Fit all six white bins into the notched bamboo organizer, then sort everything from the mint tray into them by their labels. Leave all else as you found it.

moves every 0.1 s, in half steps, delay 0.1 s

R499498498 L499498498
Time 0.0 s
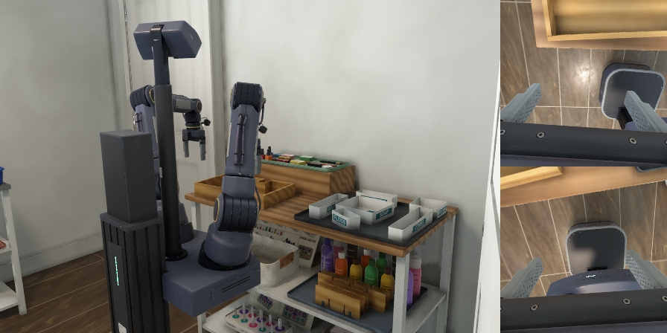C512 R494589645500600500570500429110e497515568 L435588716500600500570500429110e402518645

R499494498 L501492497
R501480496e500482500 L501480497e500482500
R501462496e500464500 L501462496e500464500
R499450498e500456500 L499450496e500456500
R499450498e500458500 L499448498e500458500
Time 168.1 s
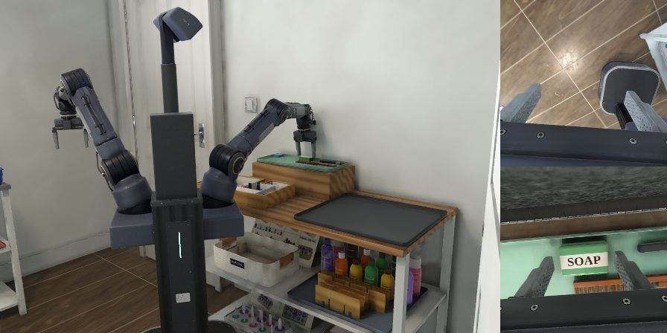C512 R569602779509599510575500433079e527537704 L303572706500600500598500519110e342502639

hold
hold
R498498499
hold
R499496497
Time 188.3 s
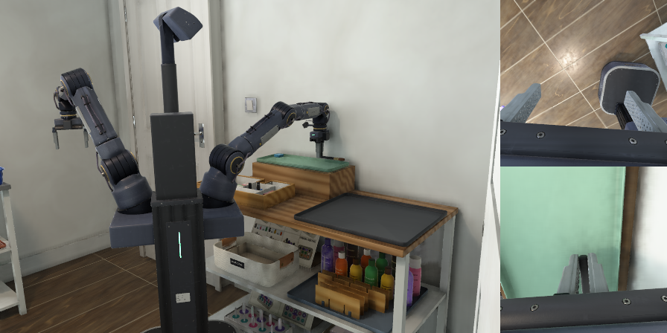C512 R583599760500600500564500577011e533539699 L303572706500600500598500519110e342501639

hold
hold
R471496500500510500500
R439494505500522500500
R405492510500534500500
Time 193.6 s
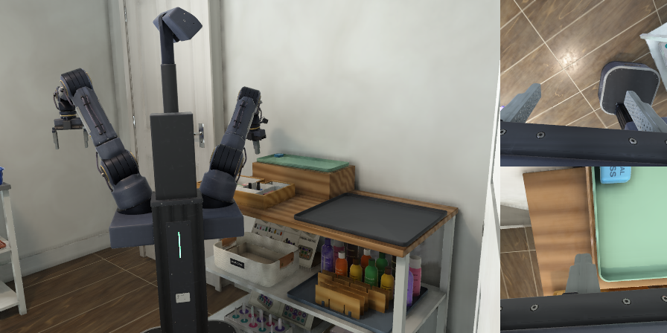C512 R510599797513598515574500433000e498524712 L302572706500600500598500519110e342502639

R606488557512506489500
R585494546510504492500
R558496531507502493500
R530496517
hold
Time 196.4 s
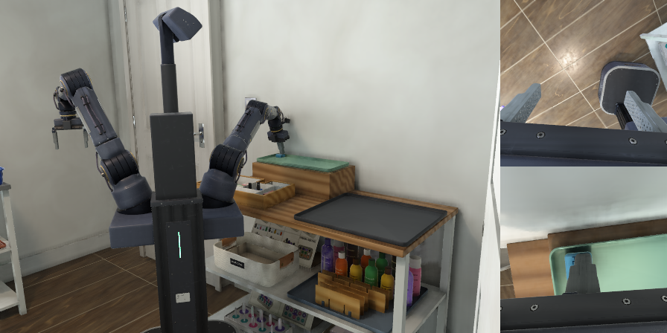C512 R541602808523594524572500430000e506537719 L302572706500600500598500519110e342502639

R489462498496500507540
R479468496492500509540
R483484496491498506540
R492494497496498502540
R499498497500500500534
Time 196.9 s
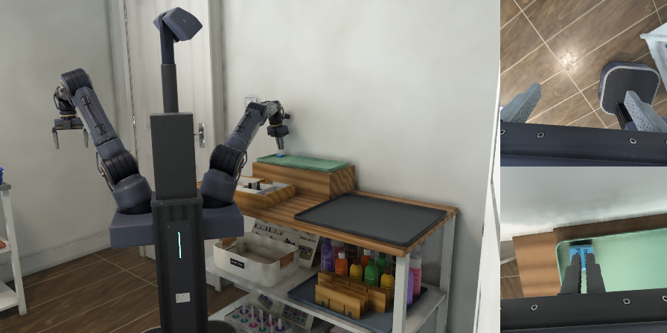C512 R539595807518597519572500431014e506540721 L302572706500600500598500519110e342502639

hold
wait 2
R499498497500500500496
hold
R498512499
R496536499500502500500
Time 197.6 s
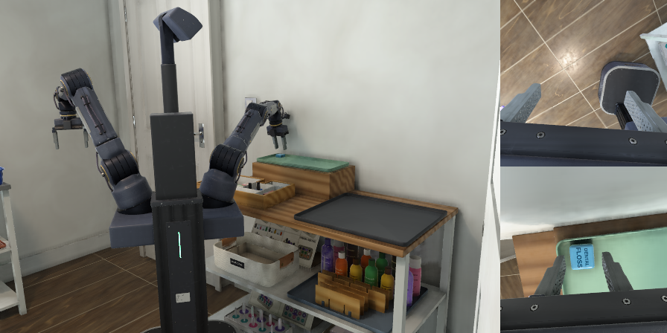C512 R539595807518597519572500431048e506540721 L302572706500600500598500519110e342502639

R496548499
R496538499
R498522499502502501486
R499510497
R499506497500500500500
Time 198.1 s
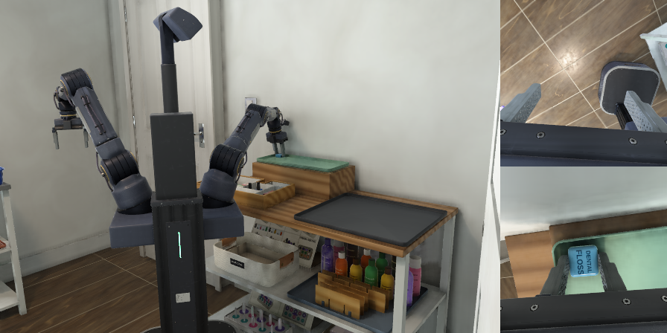C512 R538604808518597519571500430038e506541722 L302572706500600500598500519110e342502639

hold
R499506497500500500492
hold
R499498497
R499486497
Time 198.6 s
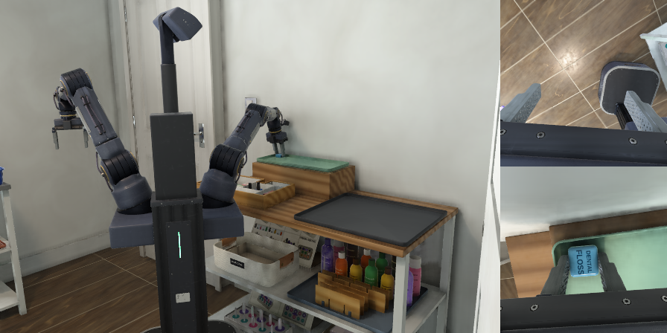C512 R538604808519596519571500429037e506541721 L302572706500600500598500519110e342502639

R499472497
R501462498
R499472497
R499488497
R499496497
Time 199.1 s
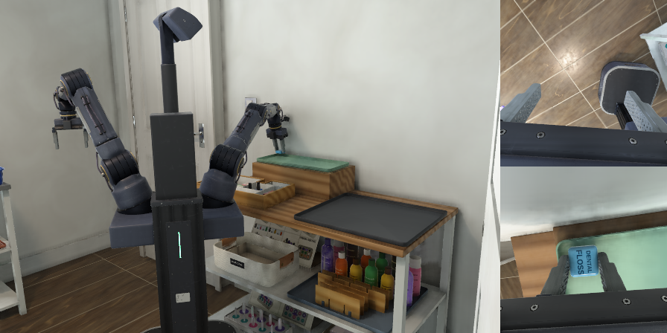C512 R538598808518596519571500429037e505540721 L302572706500600500598500519110e342502639

hold
hold
R499500473500498500490e514468475
R495504446
R492502418500498500500
R488506401500496500500
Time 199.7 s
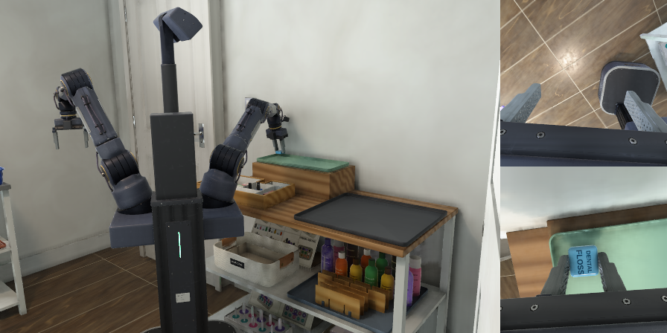C512 R537599803518596519571500430037e507533716 L303572706500600500598500519110e342502639

R487504389
R485500378499496502500
R486492369497494501500
R486488369497494501500
R484494368497494501500
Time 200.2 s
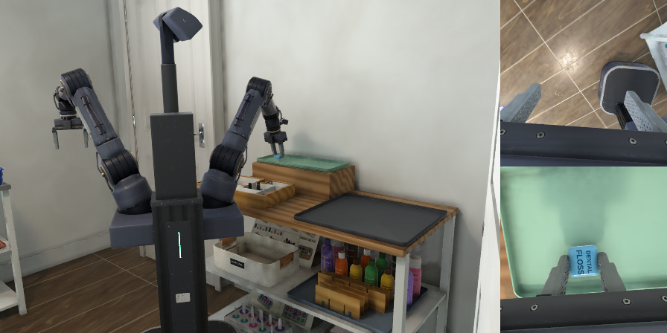C512 R534599772518596520574500433037e508511690 L302572706500600500598500519110e342502639

R484508368497494501500
R485528373
R487548377499496502500
R489564400499494502500
R493574431
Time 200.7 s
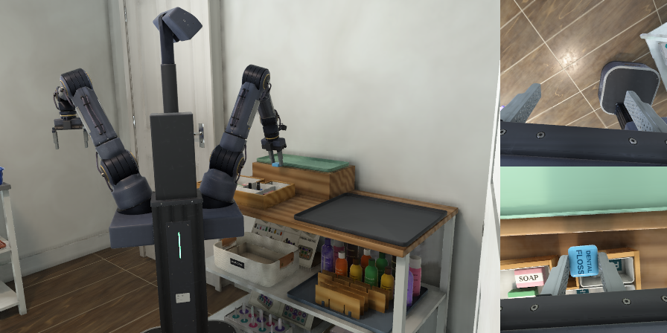C512 R529604738517596521577500437037e505501665 L302572706500600500598500519110e342502639

R495578461
R498578482
R499566494
R499552497
R498532499500500500510
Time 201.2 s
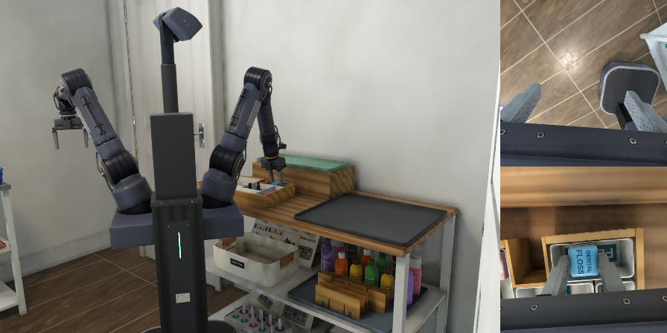C512 R528624728516597520578500438037e508503673 L302572706500600500598500519110e342502639

R498514499500500500506
hold
hold
hold
R501498498
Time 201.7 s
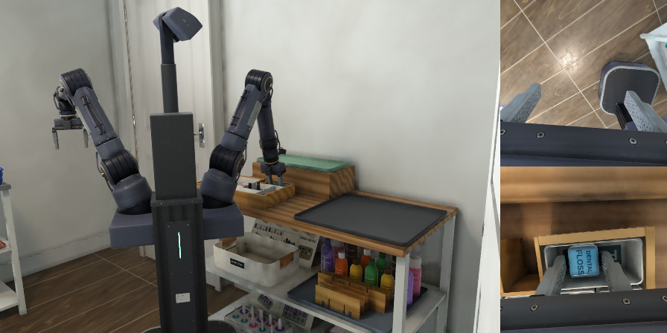C512 R528629728516597520578500438046e508505677 L302572706500600500598500519110e342502639

hold
hold
hold
R501474498
R498446499500500500540
R486414496500500500540
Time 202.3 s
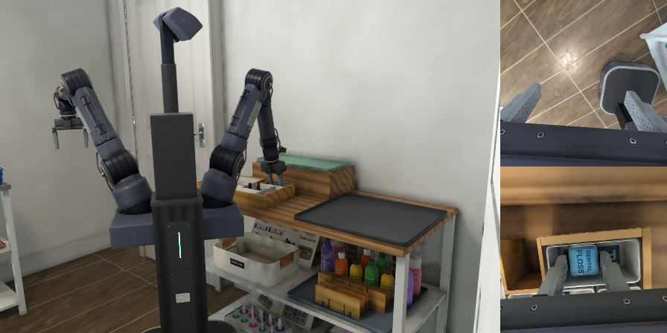C512 R528625728516597520578500438043e508504675 L302572706500600500598500519110e342502639

R469394492496500502540
R441398485491502506540
R412410478488502511540
R397422475484504513540
R392424475484504513536
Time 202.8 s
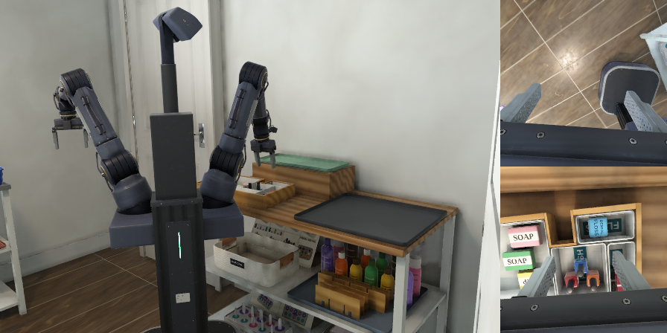C512 R513600725511598514578500437082e503499653 L302572706500600500598500519110e342502639

R394426476484504513500
R399430475485504512500
R418444480488502511500
R442460486492502509500
R469480492
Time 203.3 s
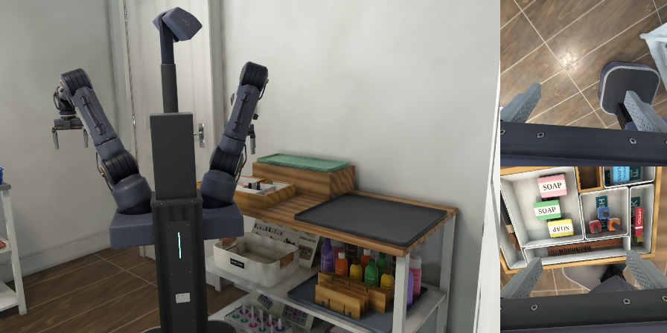C512 R488582719501600502576500435110e503499646 L302572706500600500598500519110e342502639

R491494496
hold
R501500498
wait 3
R503500499
hold
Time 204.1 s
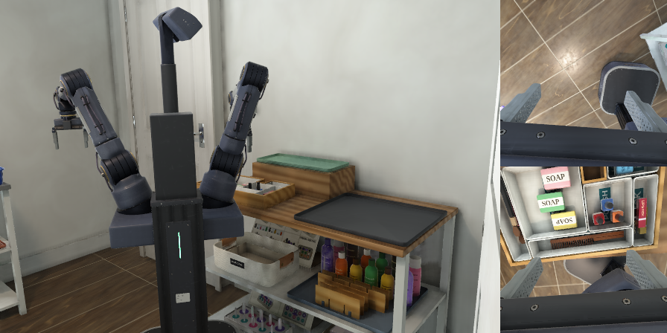C512 R485581719500600501575500434110e503499646 L302572706500600500598500519110e342502639

hold
hold
hold
hold
hold
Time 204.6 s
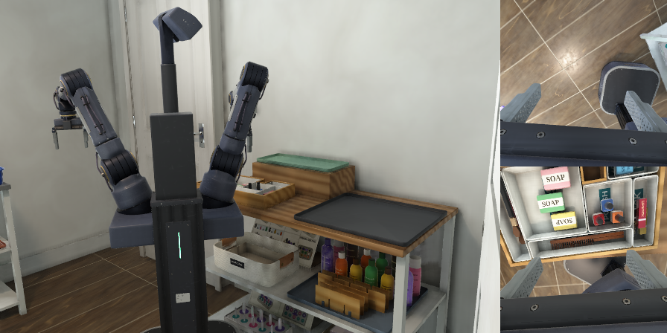C512 R486581719500600501575500434110e503499646 L302572706500600500598500519110e342502639

hold
hold
hold
hold
hold
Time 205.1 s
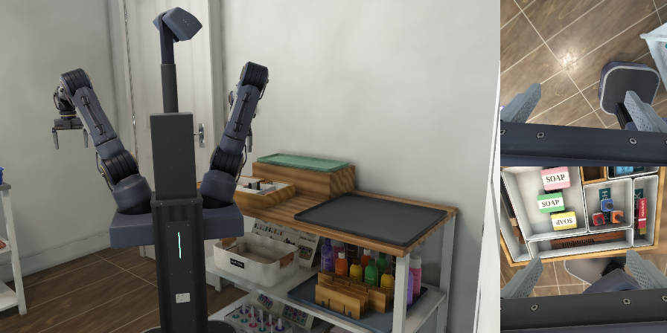C512 R486581719500600501575500434110e503499646 L302572706500600500598500519110e342502639

done
